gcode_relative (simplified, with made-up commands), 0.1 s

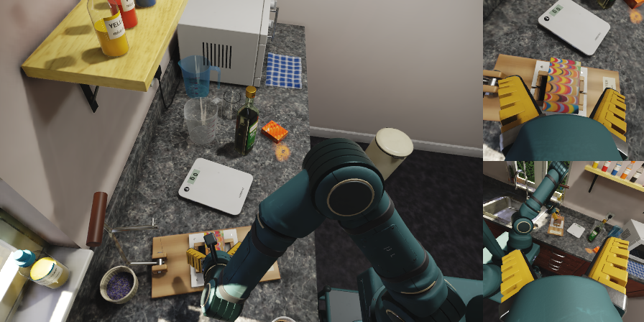R 348 -84 1442, -21 93 -31, 87 32 38, 87. L 168 606 1026, 71 18 -68, 25 -97 0, 87. Camera -76 570 1773, 59 0 -81, 10 -99 7

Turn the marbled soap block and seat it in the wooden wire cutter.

T2 G91 G1 X0.6 Y0.7 Z-5.0 A-0.2 B0.0 C-0.1 S46.9
